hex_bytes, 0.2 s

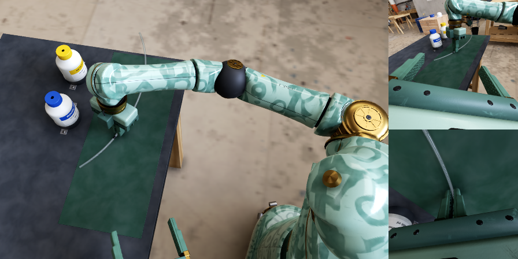R -200 824 355, -8 99 -13, 85 0 -52, 5. L -95 687 75, -35 19 92, 89 37 26, 110. Camera 1689, 1 92 40, 100 -1 0

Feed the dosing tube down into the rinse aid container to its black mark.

8038037FC800800800FF7800800800800800800000
